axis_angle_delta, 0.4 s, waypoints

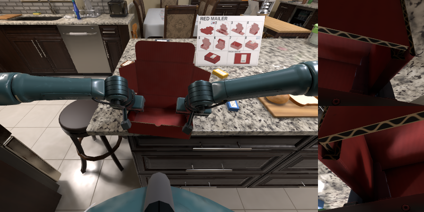R 494 -122 945, 50 -6 -87, 13 99 0, 9. L 515 103 948, 50 -6 -86, 13 99 1, 9. Base. Head 0 43. Camera 112 0 1346, 73 0 -68, 0 -100 0

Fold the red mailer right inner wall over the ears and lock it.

right position: 0.0 0.0 -0.9; rotation: 0.13 -0.04 -0.99 0.3; gripper: 0.9
left position: 0.0 0.1 0.0; rotation: 0.63 0.02 0.78 0.5; gripper: 0.0
base: 0.0 0.0 0.0
